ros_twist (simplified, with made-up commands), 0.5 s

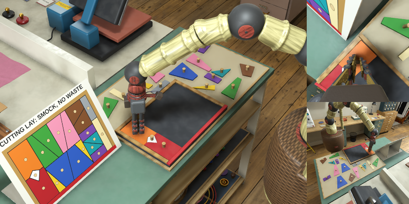R 582 397 49, 1 0 -100, 78 -63 0, 11. Base. Camera -300 1231 1354, 50 -52 -69, -73 -69 -1

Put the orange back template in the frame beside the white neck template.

twist: {linear: {x: 0.000, y: 0.001, z: 0.000}, angular: {x: 0.00, y: 0.00, z: 0.00}}
gripper: {position: 0.025}
cmd_vel: {linear: {x: 0.000, y: 0.000}, angular: {z: 0.000}}
